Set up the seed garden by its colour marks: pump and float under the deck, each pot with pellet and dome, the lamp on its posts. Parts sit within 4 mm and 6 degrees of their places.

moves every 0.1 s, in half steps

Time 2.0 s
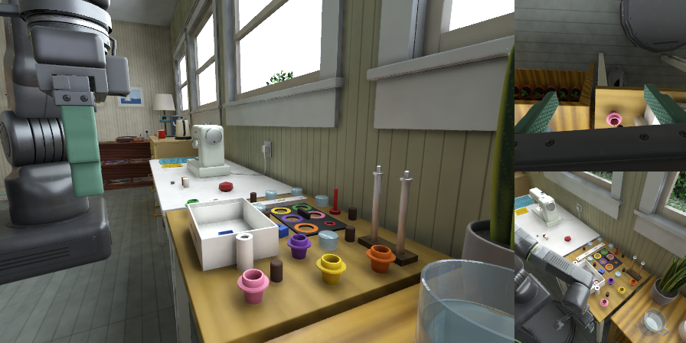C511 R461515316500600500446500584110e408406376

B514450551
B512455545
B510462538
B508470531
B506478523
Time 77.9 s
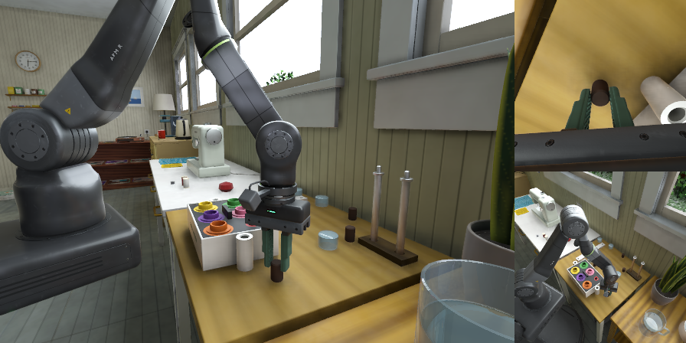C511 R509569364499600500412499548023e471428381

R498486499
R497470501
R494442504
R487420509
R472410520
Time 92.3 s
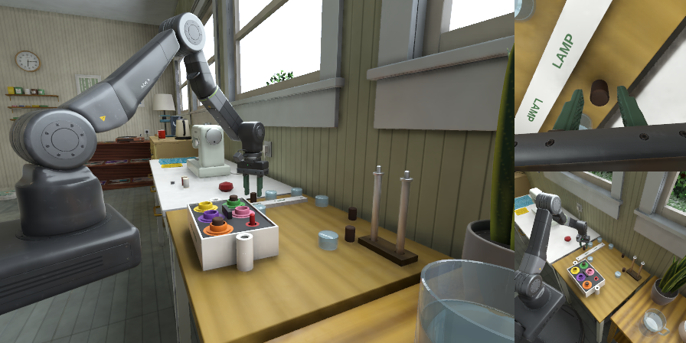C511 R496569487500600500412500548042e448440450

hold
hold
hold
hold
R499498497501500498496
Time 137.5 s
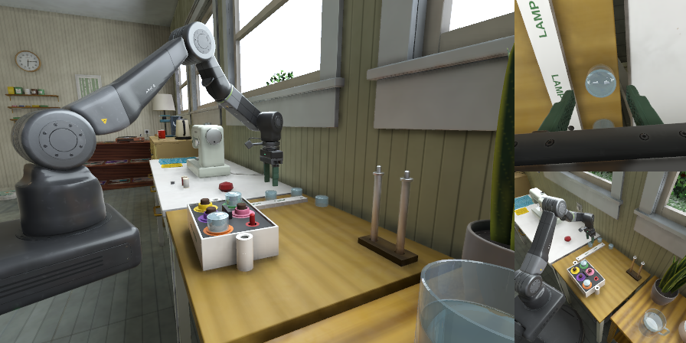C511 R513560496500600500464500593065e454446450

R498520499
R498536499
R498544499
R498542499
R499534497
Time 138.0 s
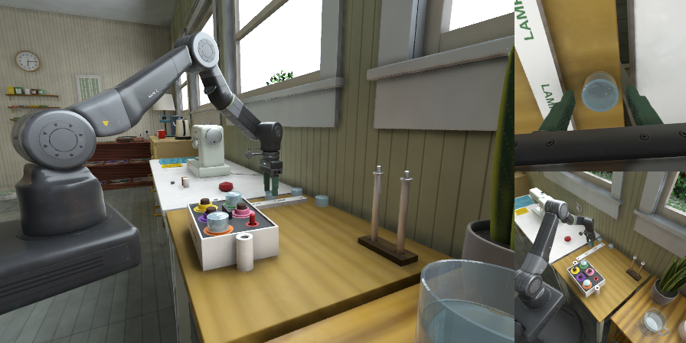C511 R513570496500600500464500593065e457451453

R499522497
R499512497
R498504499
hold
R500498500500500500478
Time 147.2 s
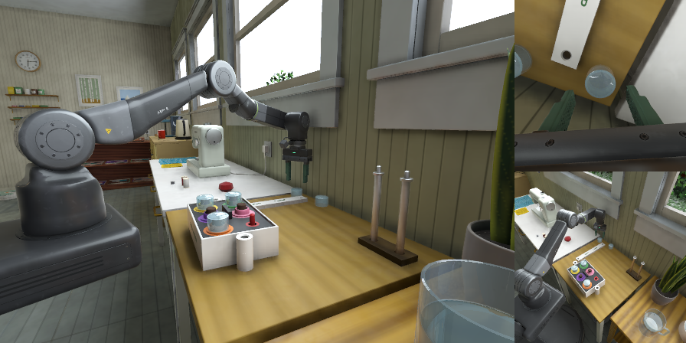C511 R539560506500600500422500562065e468469455

hold
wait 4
R498508499
R498520499
R498536499
R499544497
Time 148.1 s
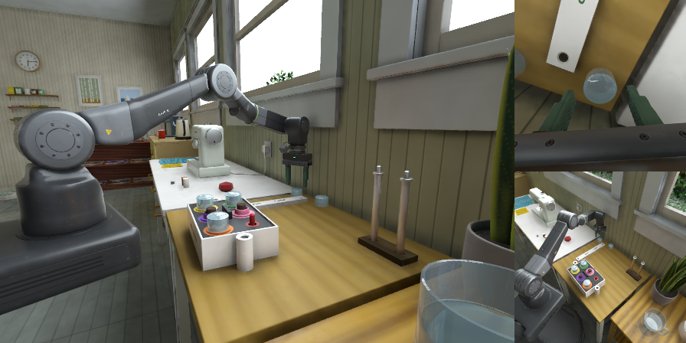C511 R539566506500600500422500562065e469472455

R499542497
R498532499
R498522499
R498512499500500500478
R499504497
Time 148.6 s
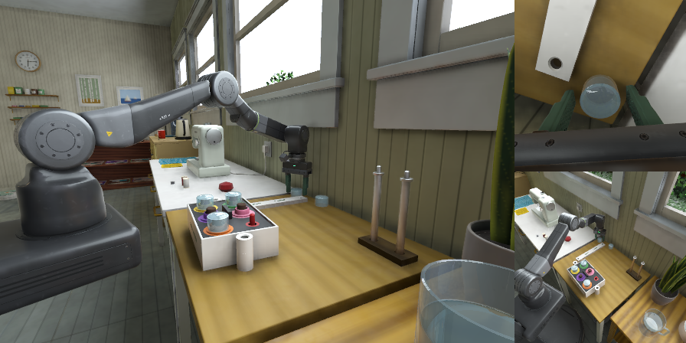C511 R539573506500600500422500562065e470476457

R498502499
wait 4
R499498497500500500496
hold
hold
hold
R499484497
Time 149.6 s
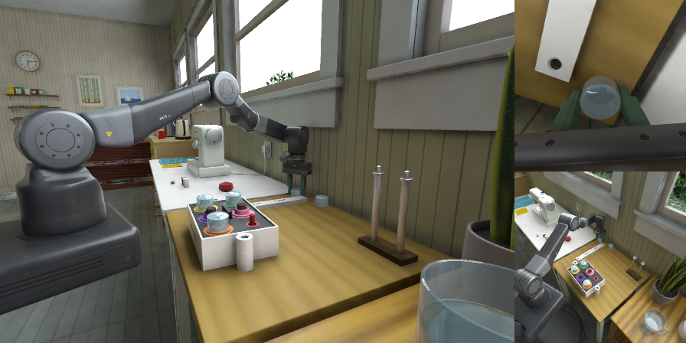C511 R539573506499600500422500562046e470477457

R495466493
R483444476501502498500
R469432455500504500500
R454434432500504500500
R443448418500504500500
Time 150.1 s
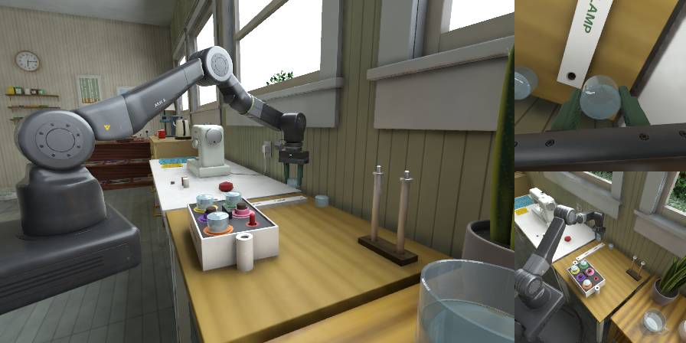C511 R534560497500600501423500564046e465457450

R438460410500504500500
R437468408497504501500
R438472406497504501500
R438474406499506502500
R436476405
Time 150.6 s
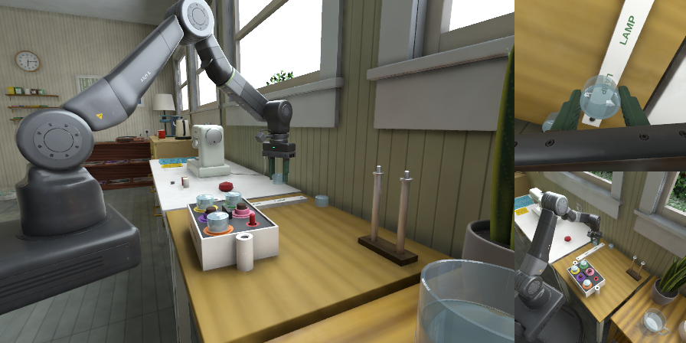C511 R517551472500600500426500567046e455433436

R435478407500504500500
R435478407500504500500
R435476407497504501500
R435476407497504501500
R438476406499504502500
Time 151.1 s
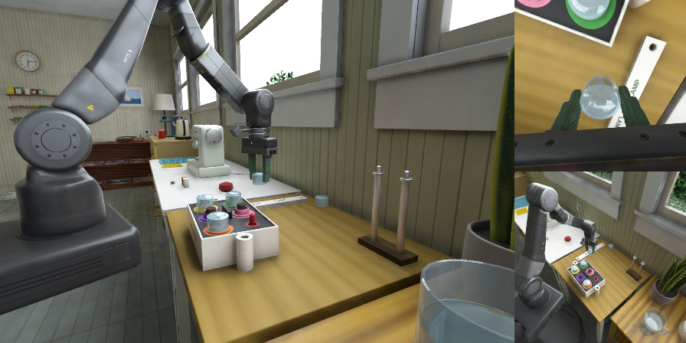C511 R500545447500600500429500570046e444418421

R438476406500504500500
R435476407500506500500
R435478407
R435482407499504502500
R435490407497504501500
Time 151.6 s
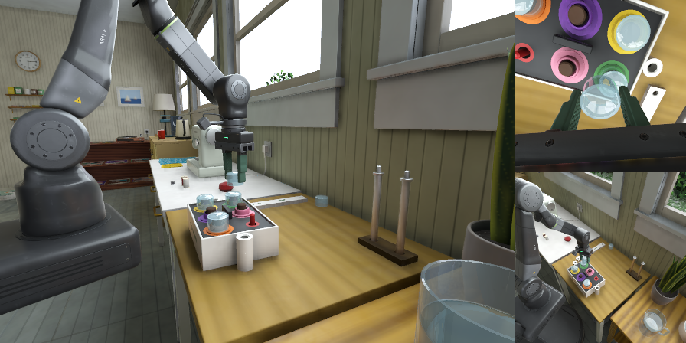C511 R483540422500600501431499573046e430407404

R439500411498504499500
R448514425500504500500
R462526443
R479530467497502501500
R489528486
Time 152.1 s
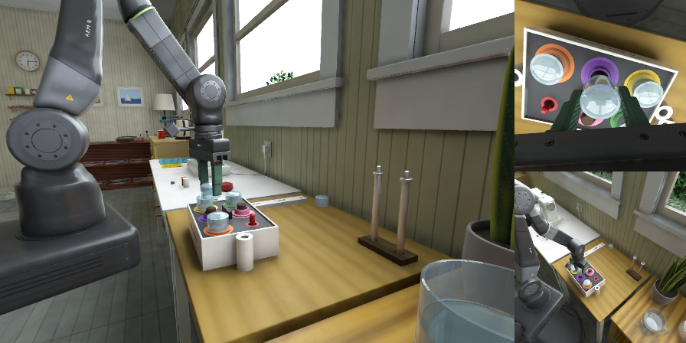C511 R472544404500600500434500575046e427405398

R496516498
hold
hold
hold
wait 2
R500502500
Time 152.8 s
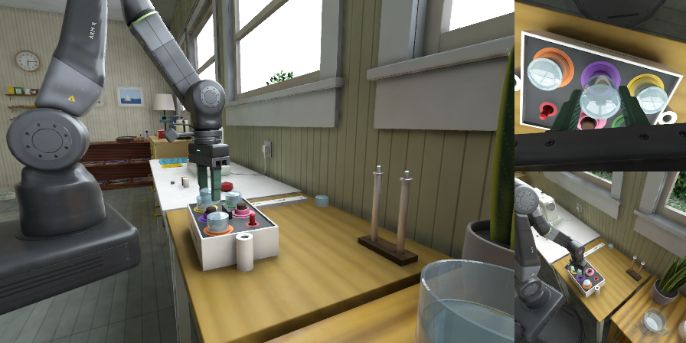C511 R472546403500600500434500575046e429405399

hold
hold
hold
R498506499
R498514499
R500524500
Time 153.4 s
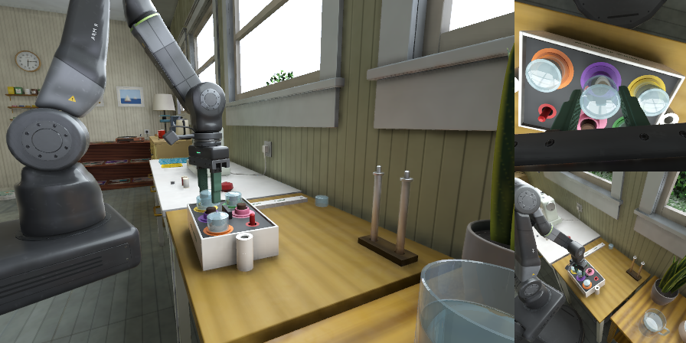C511 R472548403500600500434500575046e431406400

R499532502
R497532501
R498524499
R500516500
R500510500501500498513
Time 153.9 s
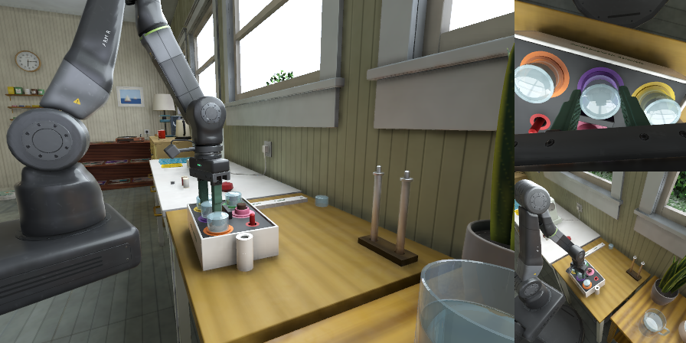C511 R472555404500600500434500575046e439410404

hold
R498502499
hold
hold
hold
hold
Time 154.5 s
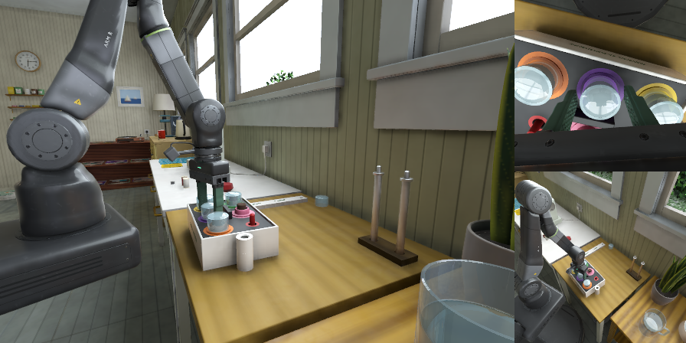C511 R472556403500600500434500575059e439410405

hold
R500486500
R500472500
R503454504
R511446510502500501506
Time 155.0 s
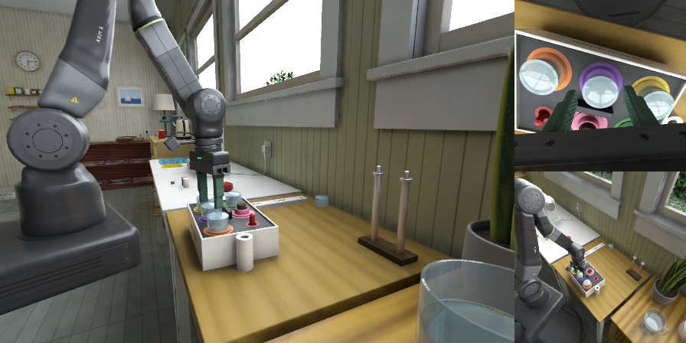C511 R472549404500600500434500575059e434407401

R536456531503500499500
R560472550
R577488566501500498500
R582496568502500496500
R584504569504500497500
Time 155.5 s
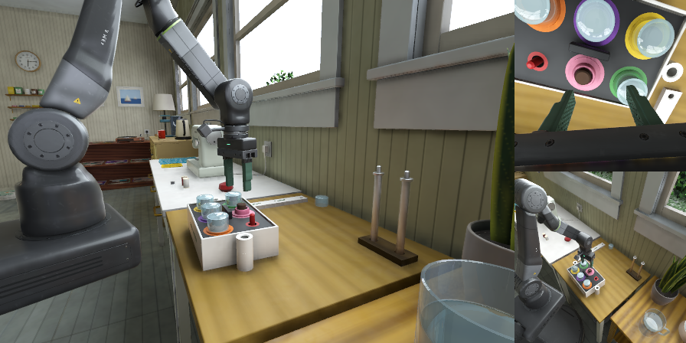C511 R490544419502600502434500575065e435409404

R582508568504500497500
R582510568503500495500
R581508570503500495500
R581508570504500497500
R584510569504500497500
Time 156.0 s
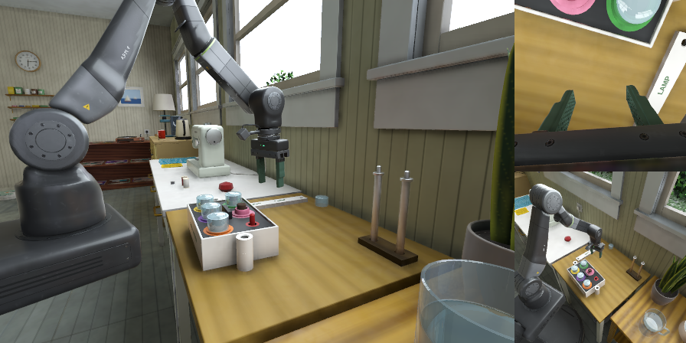C511 R510546436504600504434500575065e449418415

R582510568504500496500
R580510567
R580508567503500495500
R582510568
R582510568504500497500
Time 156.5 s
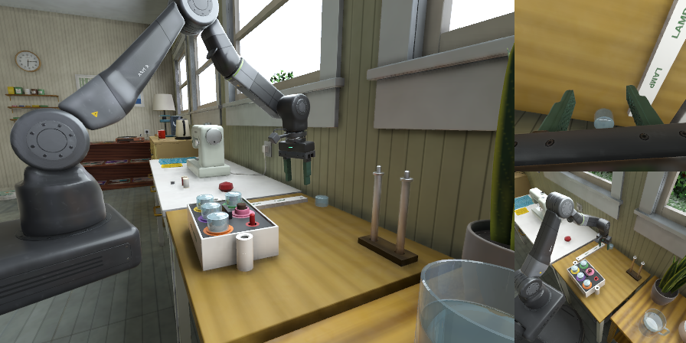C511 R535549457507600506434500575065e462432426

R582512568504500496500
R580516567
R575522565502500496500
R562528554504500497500
R547530540504500496500
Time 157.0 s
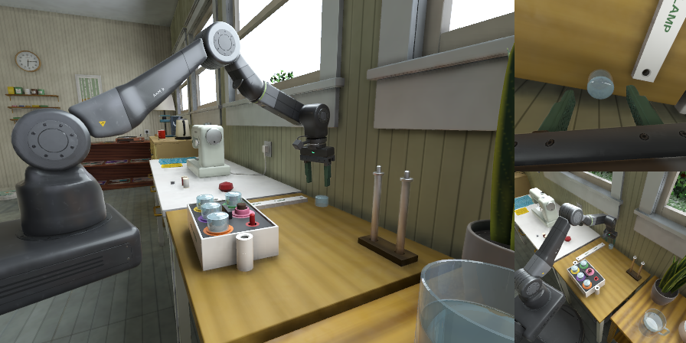C511 R555556474509599508434500575065e474451435

R527526522
R512520511
R504510502
hold
hold
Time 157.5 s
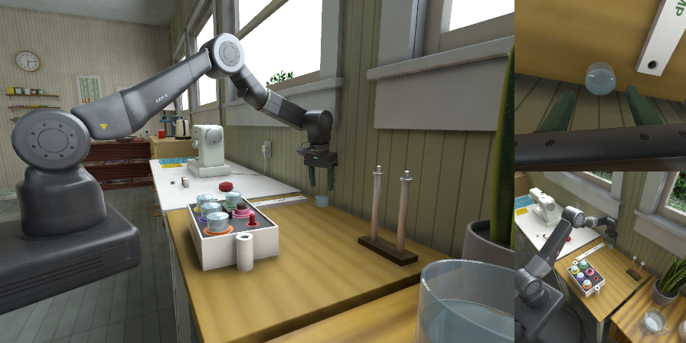C511 R557559476510599509434500575065e476457437

hold
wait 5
R496508500
R496520498
R498536499
R498544499
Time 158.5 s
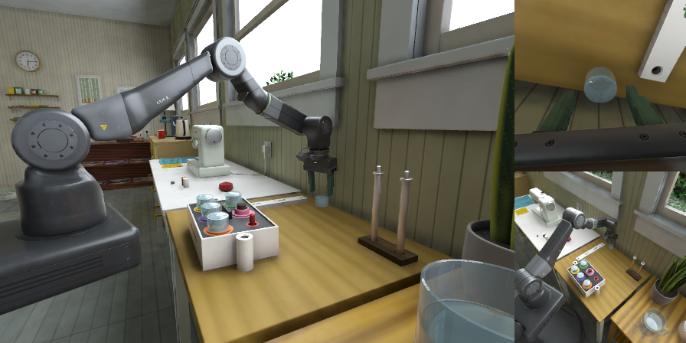C511 R557564476510599509434500575065e477460438

R497542501
R498532499
R498522499
R498512499500500500478
R498506499
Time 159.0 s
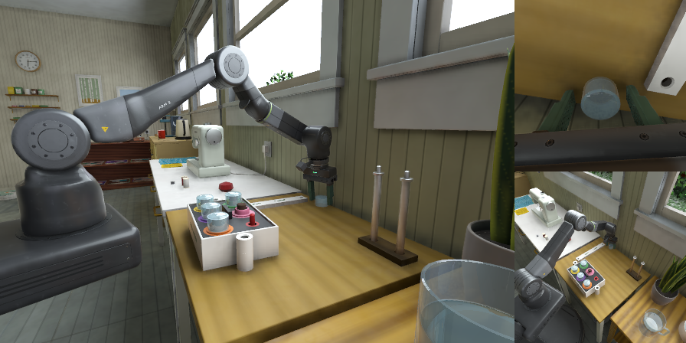C511 R557572476510599509434500575065e479464439

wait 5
R498498499500500500496
hold
hold
R495488497
R489474490
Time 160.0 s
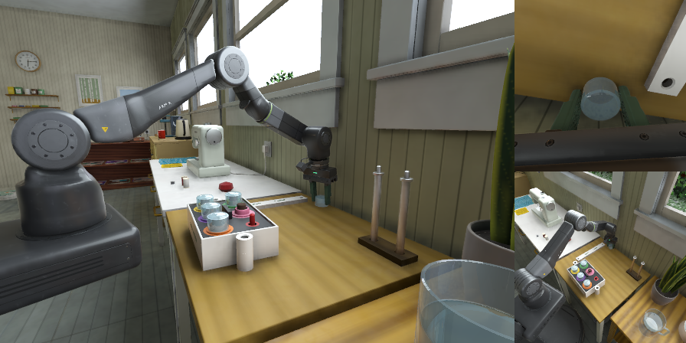C511 R557572476510599509434500575046e479464439

R471462472501502498500
R453458456500504500500
R436458441500506500500
R429462433500506500500
R426466429500506500500
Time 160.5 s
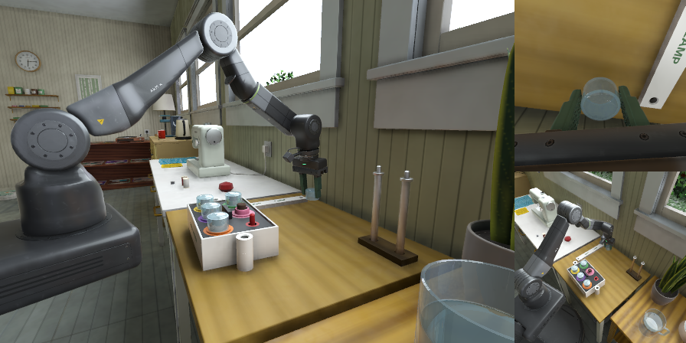C511 R546563465511599509436500577046e471445432

R423470430499506502500
R423472430499506502500
R424472428
R424472428498504499500
R424472428498506499500
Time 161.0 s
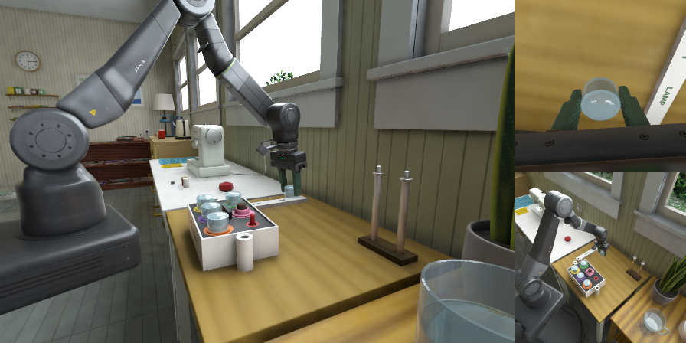C511 R524555444512599509440500580046e459427421

R424472428499506502500
R424472428499506502500
R424472428499506502500
R423474430500506500500
R425478431500504500500
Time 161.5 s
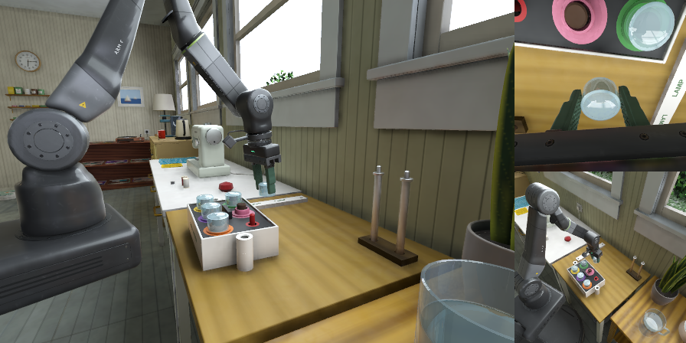C511 R504547425512599508445500584046e445414409

R430480434500504500500
R441486443499504502500
R453494456499504502500
R469502473
R483506485
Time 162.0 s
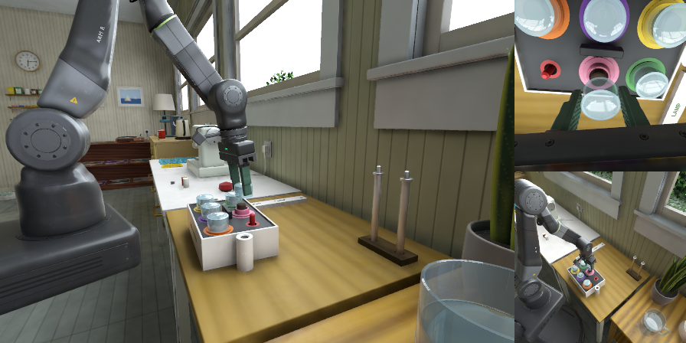C511 R490545411512599508448500585046e435408401

R492506494
hold
hold
hold
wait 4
R500506500
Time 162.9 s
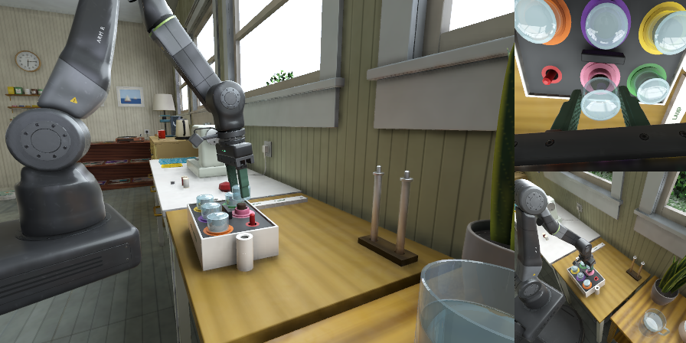C511 R489546410511599507448500585046e436408401

R498514499
R498526499
R498532499
R498530499
R498524499
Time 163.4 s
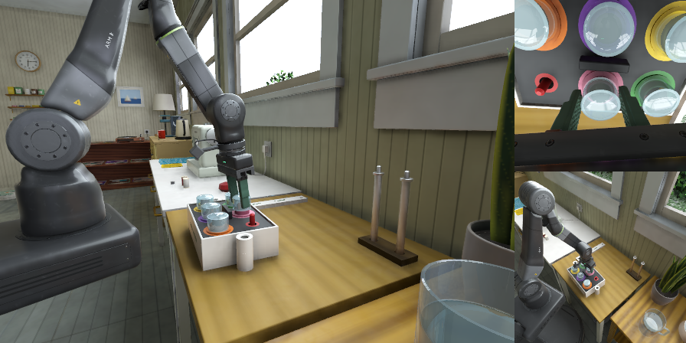C511 R489553410511599507448500585046e442411404

R498518499
R500510500501500498513
R497504501
R497502501
hold
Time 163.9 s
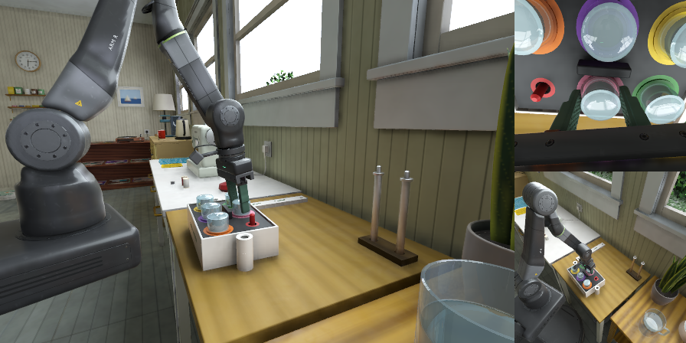C511 R489555410512599508448500585057e445413405

hold
hold
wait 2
R498486499
R498474499
R503460499
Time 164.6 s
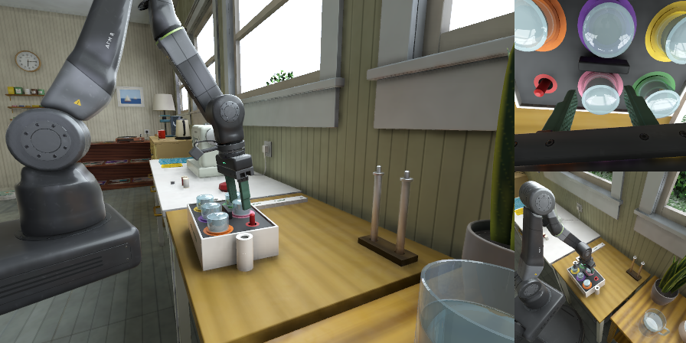C511 R489552410512599508448500585059e442411404

R513452497497500501500
R537450494
R562456489498500504469
R581460485497500505500
R592460486
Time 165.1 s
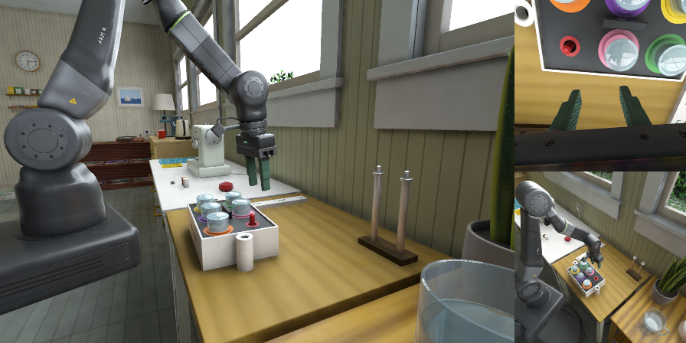C511 R502541408510599506448500585048e440409399

R595462485498500504500
R596464483498500504500
R596466483498500504500
R595466485496500503500
R595466485496502503500
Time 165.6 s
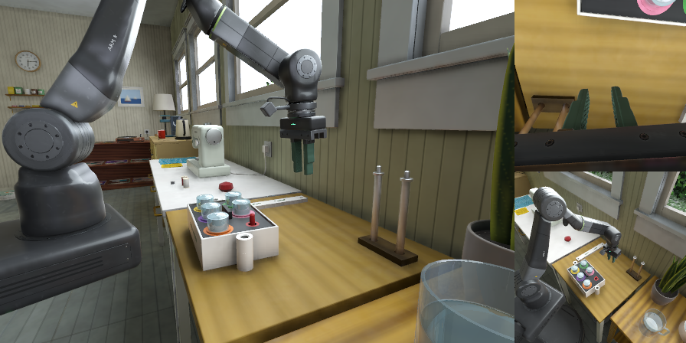C511 R531530404505600504448500585028e452415398

R597464486496500503500
R596464483498500504500
R596466483498500504500
R596470483496500503500
R592472486496500503500
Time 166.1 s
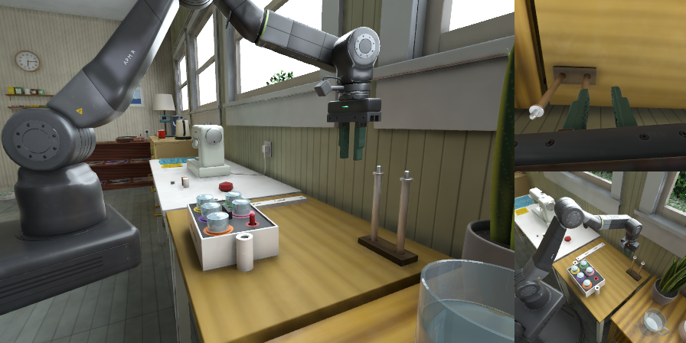C511 R557522400501600501448500585028e469427397

R578478488
R564486489499500502500
R542496492
R524504497
hold
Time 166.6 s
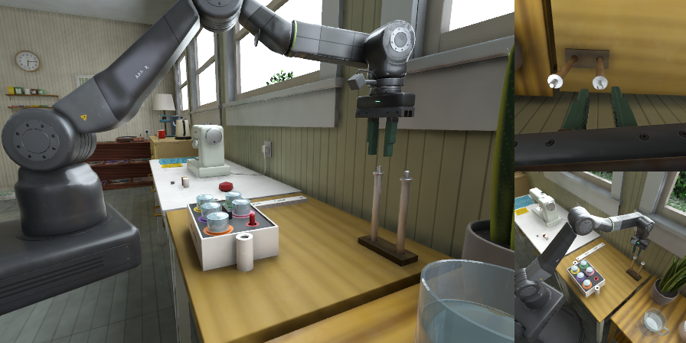C511 R571521398499600500448500585028e480439397

hold
hold
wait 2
R497496501
hold
hold
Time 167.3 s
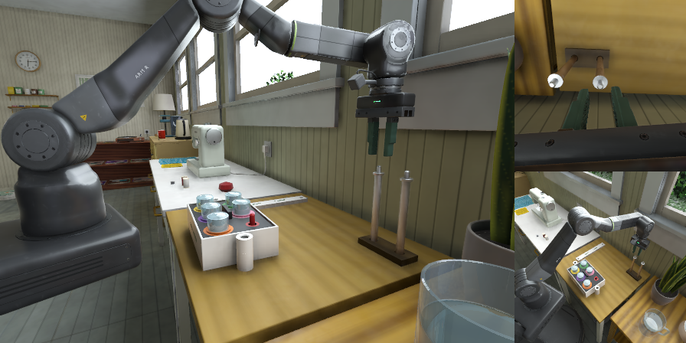C511 R571520398500600500448500585028e480439397

hold
R497510501
R497524501
R497534501
R496536498
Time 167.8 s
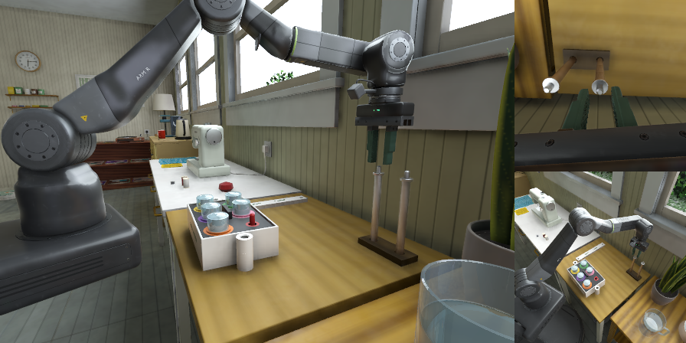C511 R571526398500600500448500585028e481440398

R498528499
R497518501500500500472
R497508501
hold
hold
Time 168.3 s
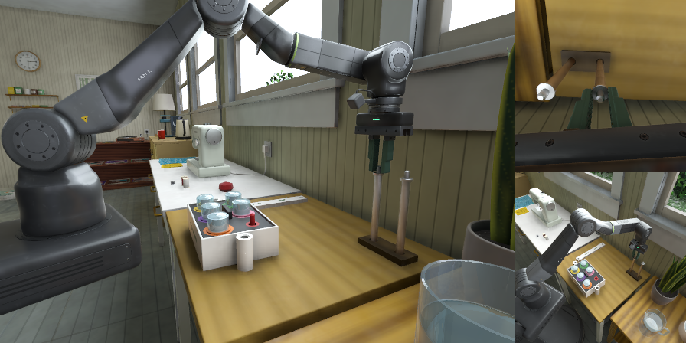C511 R571530398500600500448500585019e483442398

R496498500
hold
hold
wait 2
R497484501
R496470500
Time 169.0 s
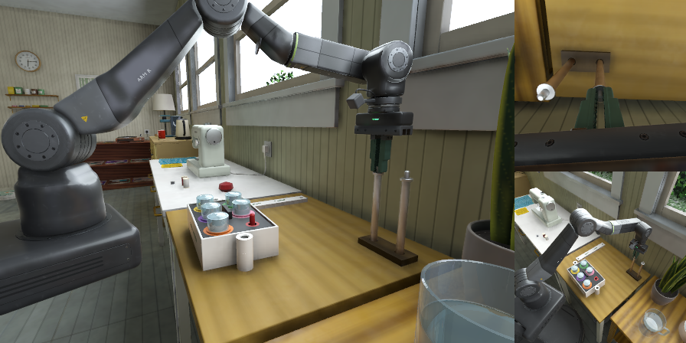C511 R570529398500600500448500585008e482441398

R487456495
R472450493
R443452485
R416460476
R399466469
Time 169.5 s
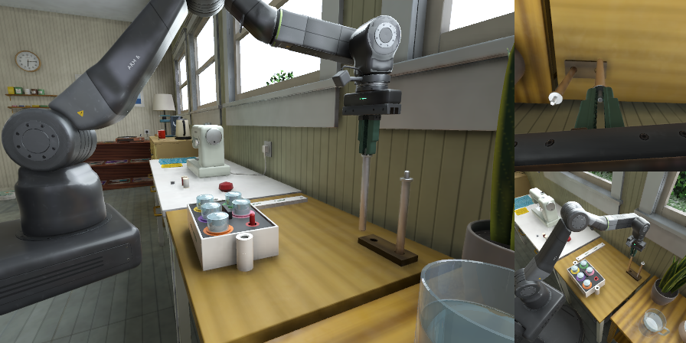C511 R560518395500600500448500585008e471429395

R395472469
R395476469
R395478469
R393478468
R392478470
